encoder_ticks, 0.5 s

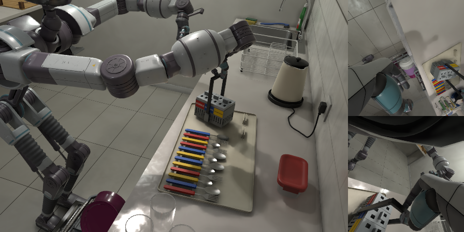R joints 124 2 -65 43 117 -101 -109, 841 156 1131, 18 34 -92, -88 48 1, 2, tips 21 40 153, 25 68 154, 9 55 79. L joints 91 93 -52 105 143 -77 109, 588 413 1139, 16 -99 0, -1 0 100, 29, tips 22 -34 153, 30 -82 155, 6 -83 154. Torso joints 378. Base. Camera 1009 -1040 1699, -23 80 -56, 94 32 7
3455,2071,1305,2538,3375,904,811,2,21,40,153,25,68,154,9,55,79,3081,3108,1460,3246,3676,1174,3289,29,22,-34,153,30,-82,155,6,-83,154,378,0,0,2048

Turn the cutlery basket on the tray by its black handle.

3456,2072,1305,2540,3375,904,812,0,24,54,149,27,55,149,9,55,79,3081,3108,1460,3246,3677,1174,3289,29,22,-34,153,30,-82,155,6,-82,154,378,0,0,2048
